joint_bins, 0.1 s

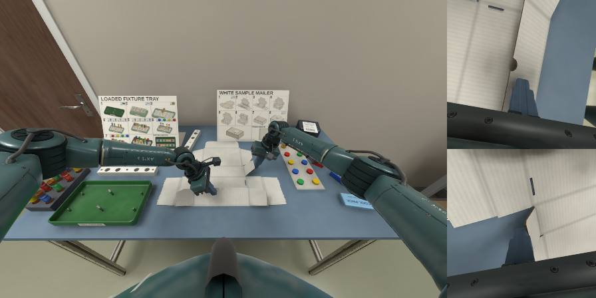R joints 69 22 -75 50 -95 76 -155, 599 -153 53, 0 28 -96, 1 96 28, 0. L joints 85 29 -114 92 -80 41 -36, 460 40 46, 0 -43 -90, -100 1 -1, 0. Torso joints 485. Base. Head 0 40. Camera 113 0 563, 76 0 -64, 0 -100 0

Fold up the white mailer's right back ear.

133 120 121 127 121 133 139 1 128 128 128 128 128 128 128 0 128 128 128 128 128 128
